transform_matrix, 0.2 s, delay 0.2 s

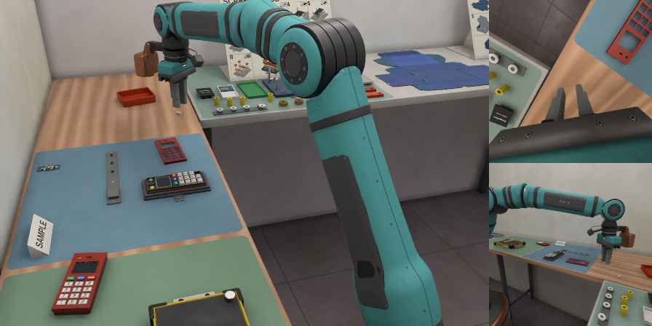R 667 -606 889, -1 0 -100, 31 95 0, 21. Camera 267 543 1372, 16 -86 -49, -98 -18 0
matrix: -0.949 0.314 -0.005 0.667 0.314 0.949 0.003 -0.606 0.006 0.001 -1.000 0.889; gripper: 0.021

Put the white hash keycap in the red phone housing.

matrix: -0.993 0.119 0.002 0.694 0.119 0.993 0.002 -0.666 -0.002 0.002 -1.000 0.855
